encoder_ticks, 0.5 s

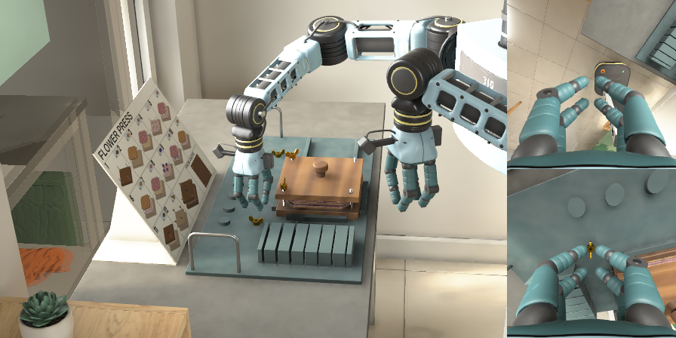R joints 87 43 -101 82 -88 77 -11, 534 -232 71, -3 2 -100, -65 -76 0, 10, tips 19 -13 131, 19 13 131, -19 14 131, -19 -13 131. L joints 115 66 -88 115 -69 107 -37, 392 261 316, 0 0 -100, 0 -100 0, 8, tips 19 12 131, 19 -12 131, -19 -12 131, -19 12 131. Torso joints 688. Base. Camera 931 1372 1028, -21 -86 -47, -96 27 -5
3043,2533,898,2977,1043,2928,1925,10,19,-13,131,19,13,131,-19,14,131,-19,-13,131,3362,2796,1042,3362,1260,3270,1629,8,19,12,131,19,-12,131,-19,-12,131,-19,12,131,688,0,0,2048

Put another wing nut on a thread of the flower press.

3009,2507,865,2942,1036,2872,1908,11,19,-13,131,19,14,131,-19,13,131,-19,-14,131,3363,2795,1042,3361,1261,3271,1629,8,19,12,131,19,-12,131,-19,-12,131,-19,12,131,687,0,0,2048
